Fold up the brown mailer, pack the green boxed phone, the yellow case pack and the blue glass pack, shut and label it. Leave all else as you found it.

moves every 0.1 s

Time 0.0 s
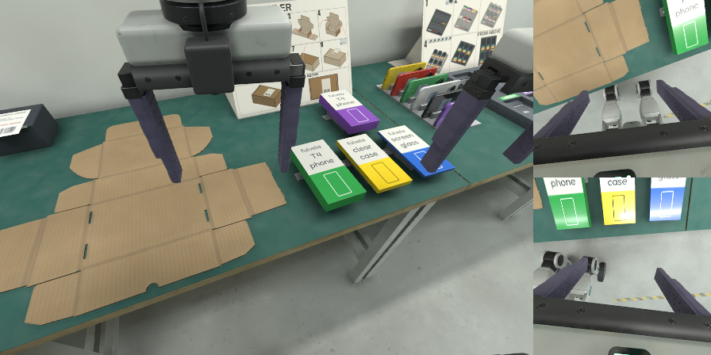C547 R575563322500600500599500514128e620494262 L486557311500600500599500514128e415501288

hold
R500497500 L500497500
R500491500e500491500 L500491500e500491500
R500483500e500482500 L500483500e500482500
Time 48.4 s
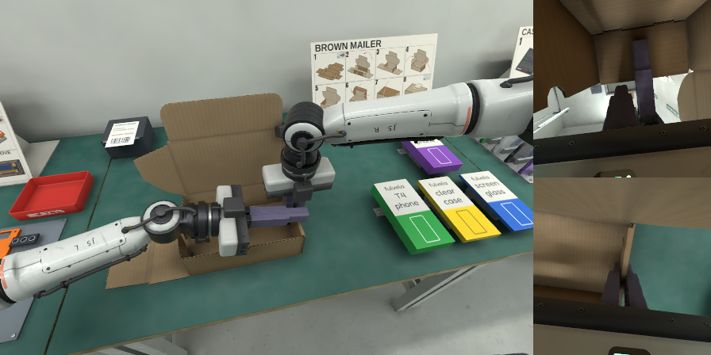C547 R512622333500600501598500520009e582534314 L518603324596520520480500598000e392578268

R502502501500500497500 L500504500
R504504502501500494500 L499507500501500499500
R505507502 L498510500
R505510502 L498512500500500500500
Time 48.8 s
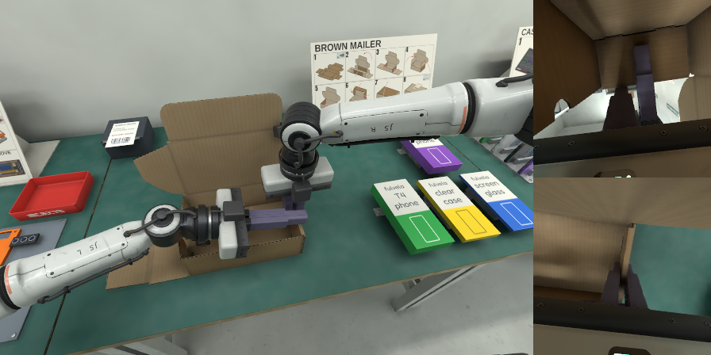C547 R512623334502600501598498521009e581534314 L518605324596518520480500598000e393581267

R505514502 L497514500
R505516502 L496518500
R505517502 L495520500
R506516502500500494500 L495522500
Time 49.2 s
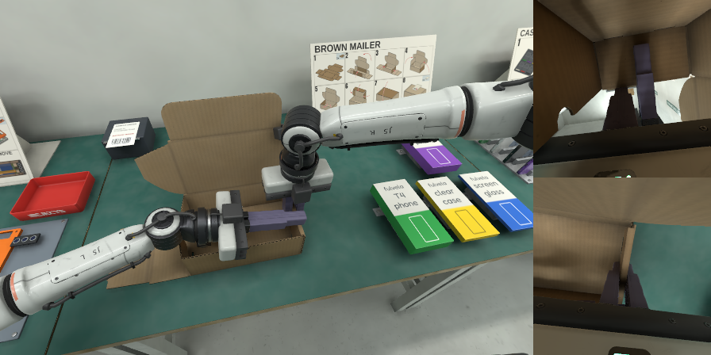C547 R512624334501600502598498521010e581535315 L517606325597516520480499598000e394584265

R506515501
hold
hold
hold
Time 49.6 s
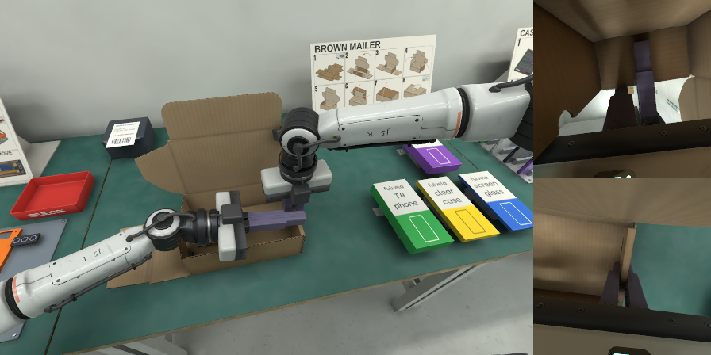C547 R512625335502600502598498521010e580536315 L517605325597514520480498598000e395585264

L495507500
L492493500497499506500e484473513
L476483497497500508500e471458510
L462479495498501511500
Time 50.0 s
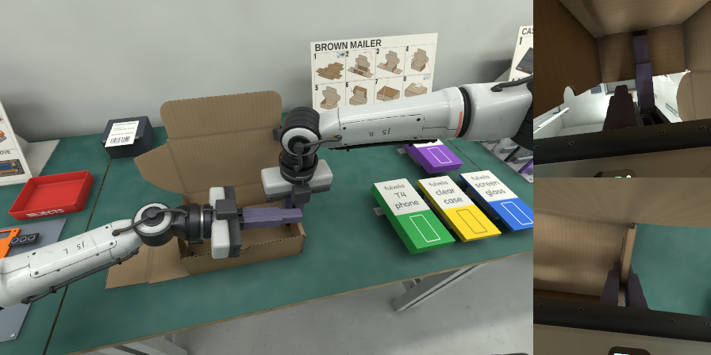C547 R512625334502600501598498521010e580535314 L512601323596521520479500598000e388575266

L464488495497501518500e471438508
L472497497495501523500e484436515
L474501499494500527500e494443516
L469501499493500532500e502445517
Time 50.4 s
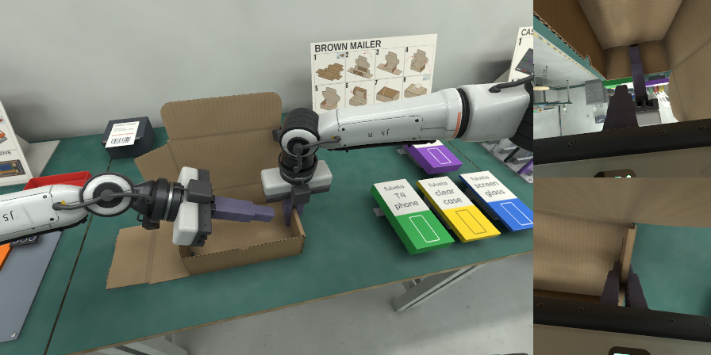C547 R512625334502600501598498521010e580536315 L499598321584551517480499598000e379549271

L463501499492500537500
L460501498492501539500
L455501496493503538500
L445500492497511535500
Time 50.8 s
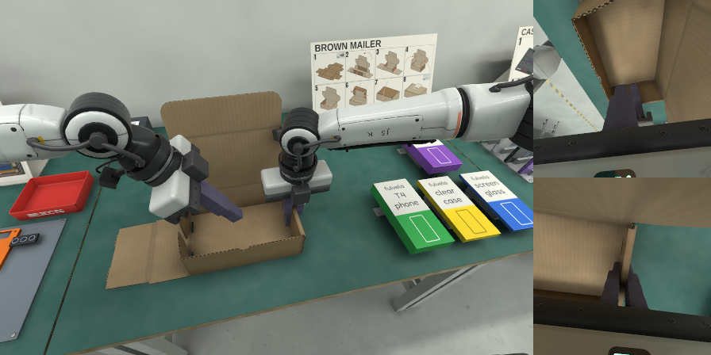C547 R512625334502600501598498521010e580535315 L481598320544589509482499598000e385527279

L437500489499521532500
L434501488499525529500e504478498
L437501490499528525500
L443501494499533515500
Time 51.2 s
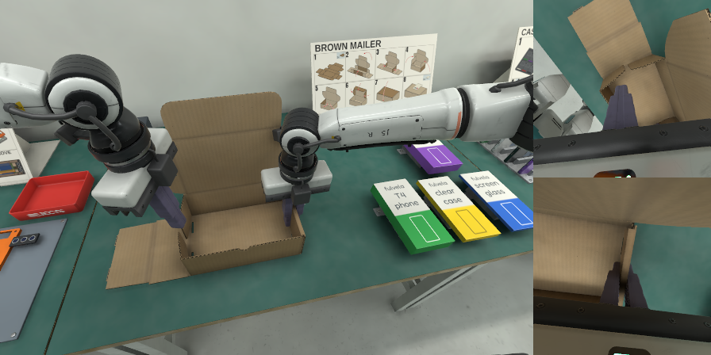C547 R512625334502600501598498521010e580535315 L453598315504600502518497598000e386518277

L448502497499538505500
L450503499499539501500
L451505500499539501500
L452509499499539501500e479508470
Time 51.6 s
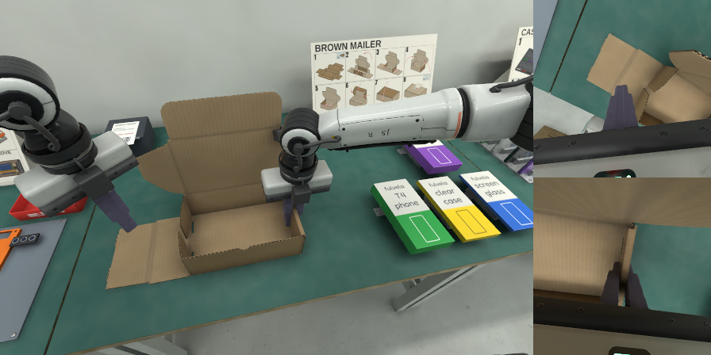C547 R512625334502600501598498521010e580536315 L430599314500600501569499573000e374522264

L453514497499539500500
L456521497500538501500
L462530496500533501500
L476543498500519501500
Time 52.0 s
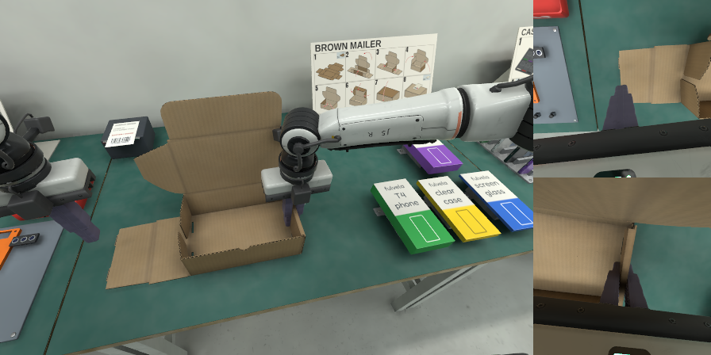C547 R512625334502600501598498521010e580535315 L411608312501600500597499526000e368528252

L488549499500506501500
L495532500
L499510501500500500500
hold
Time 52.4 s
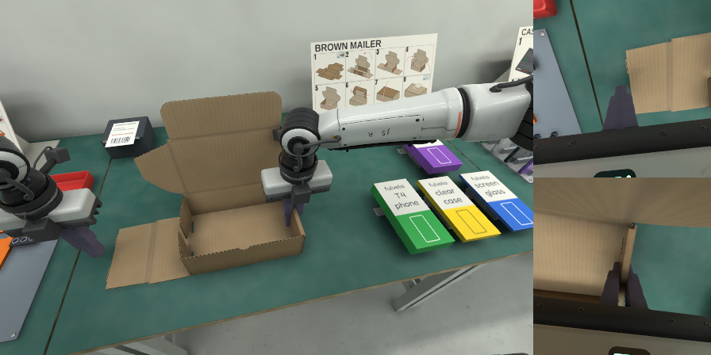C547 R512625334502600501598498521010e580535315 L408621312500600500598500520000e367533252

hold
L500501501
hold
L500501501
L500501502
hold
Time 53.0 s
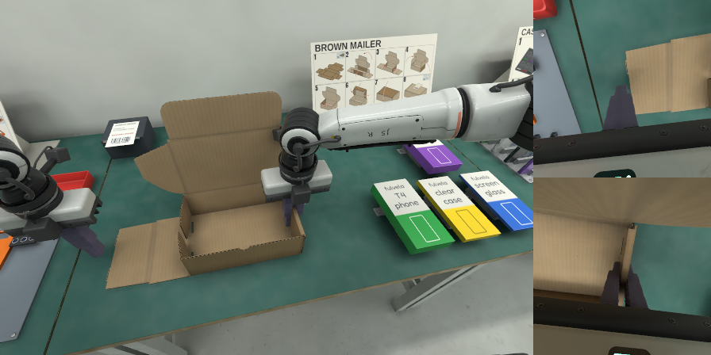C547 R512625334502600501598498521010e580535315 L408621312500600500598500520000e367533253

hold
L500503500
L500511499e501500502
L499519497
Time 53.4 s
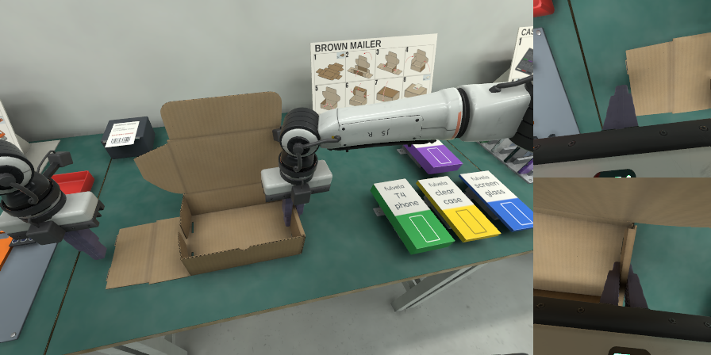C547 R512625334502600501598498521010e580536315 L408625312500600500598500520000e367533253

L500518499
L502513500
L504507501
L505502502
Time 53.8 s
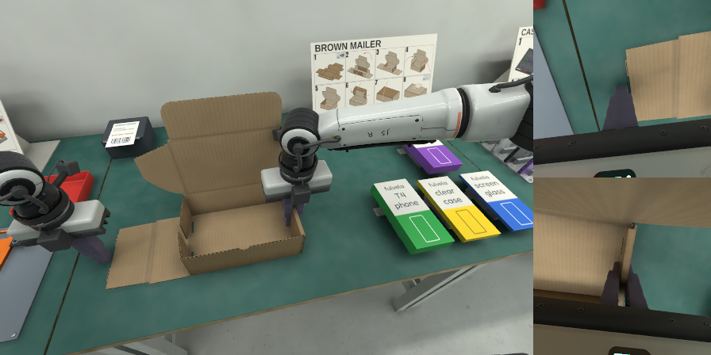C547 R512625334502600501598498521010e580536315 L408629312500600500598500520000e368534254

L507502502500500500500
L507501502
L505497501
L504492501
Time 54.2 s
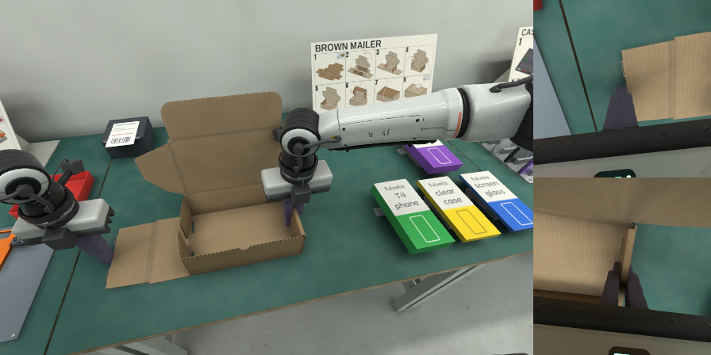C547 R512625334502600501598498521010e581535315 L410628312499600500598501521000e369534256

L506486501
L508481502
L512479503
L515479503
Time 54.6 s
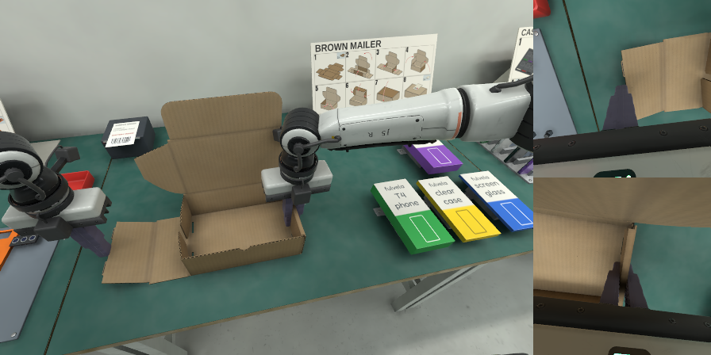C547 R512625334502600501598498521010e581536315 L412620312499600500598501521000e369532255

L519481504
L522484505500500497525
L528490506501500491500
R505510501 L532495507503500484540e497502494
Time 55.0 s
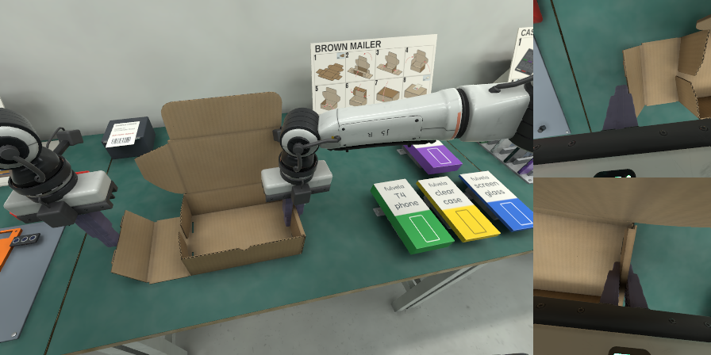C547 R512625334502600501598498521010e580536315 L421613314506600501598494521005e370530258

L526492506504500481540e491503482
L517482505504500480540
L516481504504500480540
L519486505504500480529
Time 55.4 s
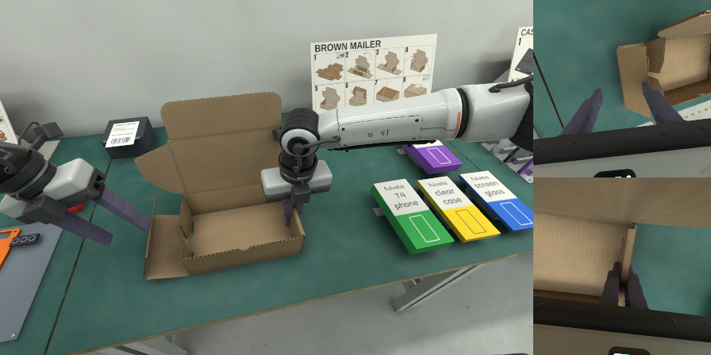C547 R512625334502600501598498521010e580536315 L429606316535593507591464519084e366531250

L525493507504500480500
L529500508504500481500
L535505508504500482500
L539507509503500485492
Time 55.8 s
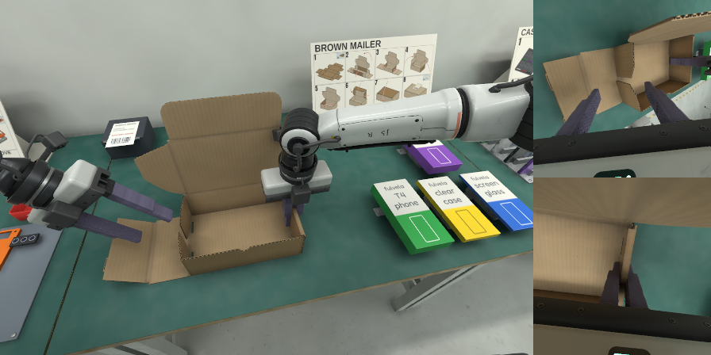C547 R512625334502600501598498521010e580536315 L443606319559580512578440516085e365536247

L537507509501500496500e509501524
L533507508498500508485
L527507506497500516500
L519509504496500518487
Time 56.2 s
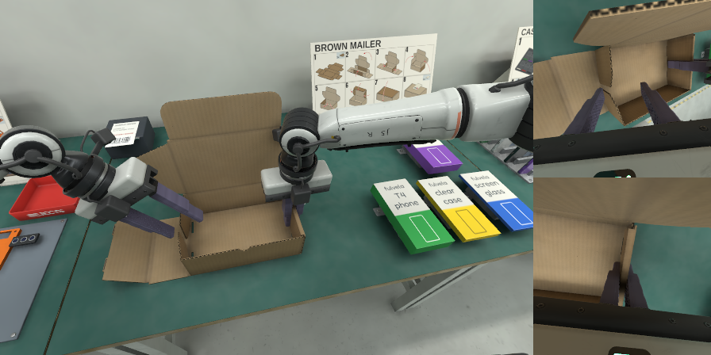C547 R512625334502600501598498521010e580535315 L457609322548587510585451517064e371534261

L510511504496499519500
L504514503496499519495
L500517501496500519500
L497519500497500519489e530489529
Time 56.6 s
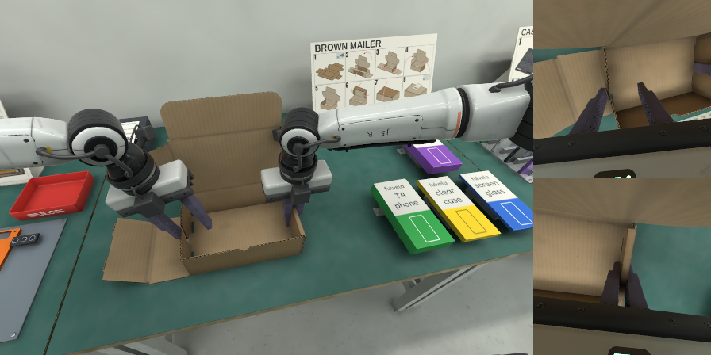C547 R512625334502600501598498521010e580535315 L458614322525597505595475520059e383528277

L495520500497500517500e530493526
L493519500497500515485e526498521
L491514499497500511500e517500513
L490507499498500507500e509498506
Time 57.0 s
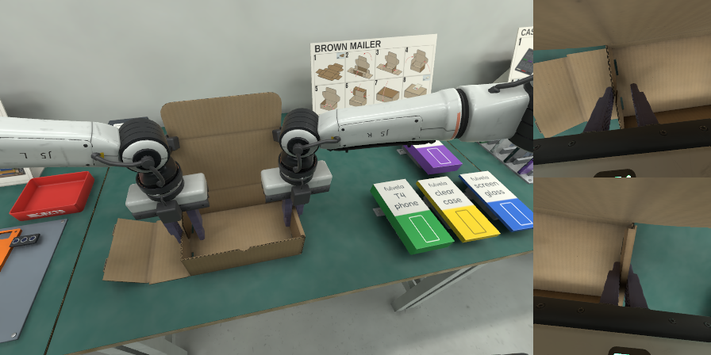C547 R512625334502600501598498521010e580536315 L455622321501600500598499521033e394527286

L493503499
L497502500
hold
hold
L500500501500500500467
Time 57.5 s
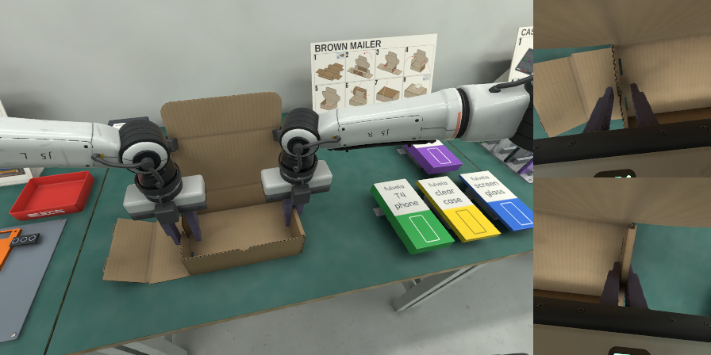C547 R512625334502600501598498521010e580536315 L454623321500600500598500521033e394526286

hold
hold
hold
hold
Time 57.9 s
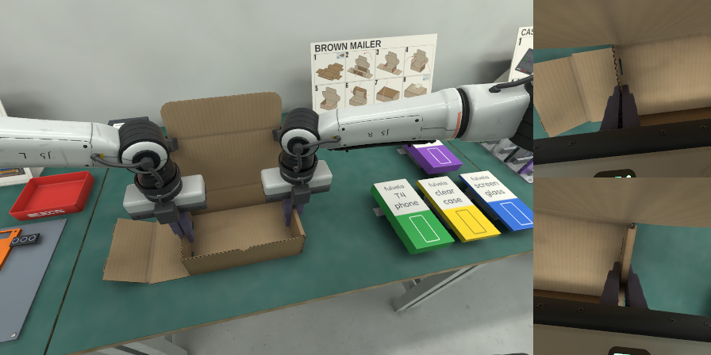C547 R512625334502600501598498521010e580536315 L453623321500600500598500521003e394526286

hold
hold
hold
L500501501500500500527
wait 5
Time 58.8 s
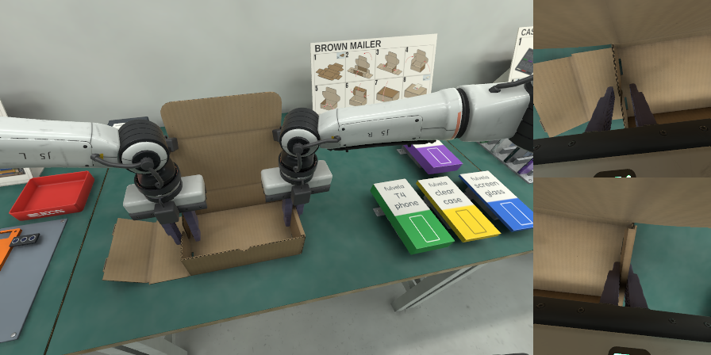C547 R512625334502600501598498521010e580536315 L453623321500600500598500521030e394526286

hold
hold
L500489501
L500469501
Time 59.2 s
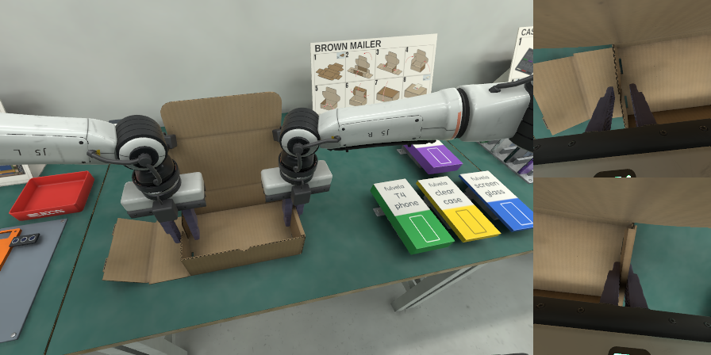C547 R512625334502600501598498521010e580536315 L453619321500600500598500521030e394525285

L498456500
L492454499
L481464497499500499540
L466481494500500498500
